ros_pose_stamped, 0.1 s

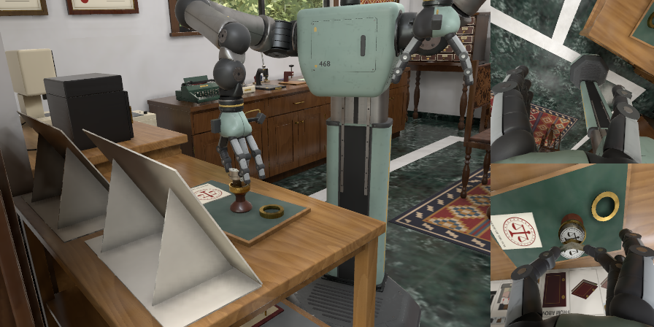R 570 -155 126, 2 0 -100, 42 91 0, 35, tips 0 -27 145, 23 78 145, 0 25 147, -23 79 145. L 404 270 331, 0 0 -100, 0 -100 0, 126, tips 0 76 145, 23 -74 147, 0 -74 147, -23 -74 147. Base. Camera 1417 334 447, -84 -45 -30, -46 89 -6
right_pose: {position: {x: 0.5695, y: -0.1546, z: 0.1259}, orientation: {x: 0.216, y: 0.976, z: 0.000, w: 0.009}}
right_gripper: {position: 0.0347}
right_thumb: {thumb_x: 0.0000, thumb_y: -0.0274, thumb_z: 0.1448}
right_index: {index_x: 0.0230, index_y: 0.0779, index_z: 0.1448}
right_middle: {middle_x: 0.0000, middle_y: 0.0250, middle_z: 0.1465}
right_ring: {ring_x: -0.0230, ring_y: 0.0788, ring_z: 0.1449}
left_pose: {position: {x: 0.4037, y: 0.2701, z: 0.3311}, orientation: {x: 1.000, y: 0.000, z: -0.001, w: 0.000}}
left_gripper: {position: 0.1261}
left_thumb: {thumb_x: 0.0000, thumb_y: 0.0757, thumb_z: 0.1449}
left_index: {index_x: 0.0230, index_y: -0.0741, index_z: 0.1465}
left_middle: {middle_x: 0.0000, middle_y: -0.0741, middle_z: 0.1465}
left_ring: {ring_x: -0.0230, ring_y: -0.0741, ring_z: 0.1465}
base: {forward: 0.0000, left: 0.0000, turn_left: 0.000}

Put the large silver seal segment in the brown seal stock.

right_pose: {position: {x: 0.5696, y: -0.1536, z: 0.1241}, orientation: {x: 0.209, y: 0.978, z: -0.001, w: 0.006}}
right_gripper: {position: 0.0202}
right_thumb: {thumb_x: 0.0000, thumb_y: -0.0208, thumb_z: 0.1428}
right_middle: {middle_x: 0.0000, middle_y: 0.0157, middle_z: 0.1439}
right_ring: {ring_x: -0.0230, ring_y: 0.0786, ring_z: 0.1450}
left_pose: {position: {x: 0.4038, y: 0.2703, z: 0.3311}, orientation: {x: 1.000, y: 0.000, z: -0.001, w: 0.000}}
